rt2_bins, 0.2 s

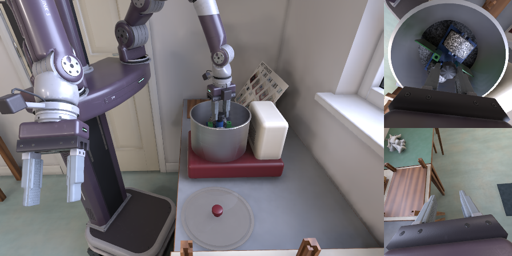R 311 -464 349, 30 -63 -71, -90 -44 0, 56. L 456 119 220, 2 -1 -100, 72 69 0, 37. Base. Camera 614 -611 628, -30 79 -53, 94 34 -2

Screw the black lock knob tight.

0 128 128 128 128 128 128 104 128 129 128 129 127 46 255 128 128 128
